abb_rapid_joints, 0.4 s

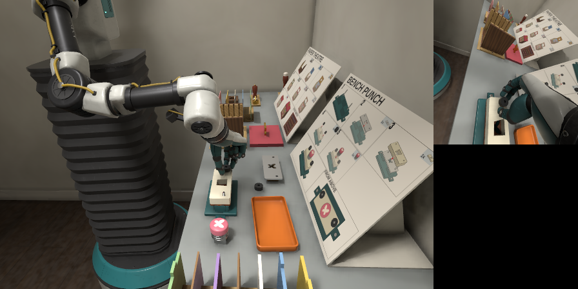R joints 12 38 81 71 -79 -66, 436 -393 68, 0 0 -100, 52 85 0, 23, tips 15 27 124, 25 66 126, 6 65 125, -11 42 56, -22 42 51. Torso joints 451. Base. Camera 439 -998 460, -3 88 -47, 100 0 -7
MoveAbsJ [12.4,38.2,80.8,70.7,-79.1,-65.9], vmax, fine, tool0;
g_MoveTo 23.5;
Set_thumb [14.6,27.0,124.3];
Set_index [24.7,65.7,126.2];
Set_middle [5.6,65.3,125.3];
Set_ring [-10.5,42.1,56.1];
Set_little [-22.0,41.6,51.3];
Set_torso [451.3];
Set_base [0.0,0.0,0.0];

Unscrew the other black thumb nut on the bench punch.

MoveAbsJ [-2.3,36.2,98.3,43.4,-58.2,-12.4], vmax, fine, tool0;
g_MoveTo 26.4;
Set_thumb [14.8,26.3,124.3];
Set_index [23.7,68.3,125.1];
Set_middle [5.6,67.8,125.3];
Set_ring [-10.5,41.6,59.6];
Set_little [-21.0,38.5,54.4];
Set_base [0.0,-0.1,0.0];
